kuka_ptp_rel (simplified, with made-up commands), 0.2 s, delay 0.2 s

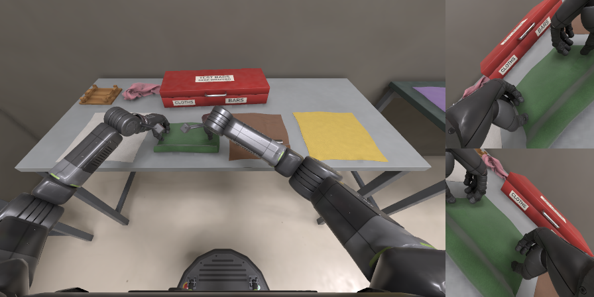R joints 58 5 -62 78 19 -70 46, 585 60 886, 13 3 -99, 96 26 13, 22, tips 15 28 124, 21 66 125, 4 66 125, -12 66 121, -28 68 110. L joints 43 42 -39 93 43 -60 18, 582 251 886, 13 -3 -99, -96 25 -13, 24, tips 15 -27 124, 21 -66 125, 4 -67 126, -13 -67 122, -28 -69 109. Torso joints 309. Base. Head 0 49. Camera 85 2 1395, 64 0 -77, 0 -100 0

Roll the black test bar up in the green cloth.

R: PTP_REL {A1 0.24, A2 1.20, A3 0.55, A4 2.55, A5 -0.66, A6 -0.62, A7 0.23}
R: GRIP(49.9)
R: SET_thumb({thumb_x 0.0, thumb_y -3.0, thumb_z 0.0})
R: SET_index({index_x 0.0, index_y 3.1, index_z 0.1})
R: SET_middle({middle_x 0.0, middle_y 2.2, middle_z 0.0})
R: SET_ring({ring_x 0.0, ring_y 3.3, ring_z 0.1})
R: SET_little({little_x 0.9, little_y 2.1, little_z 0.0})
L: PTP_REL {A1 -0.07, A2 0.59, A3 1.00, A4 1.76, A5 -1.01, A6 -0.24, A7 1.69}
L: GRIP(50.3)
L: SET_thumb({thumb_x 0.0, thumb_y 1.8, thumb_z 0.0})
L: SET_index({index_x 0.0, index_y -2.1, index_z 0.0})
L: SET_middle({middle_x 0.0, middle_y -2.1, middle_z 0.0})
L: SET_ring({ring_x 0.0, ring_y -2.2, ring_z 0.0})
L: SET_little({little_x -0.1, little_y -2.7, little_z 0.2})
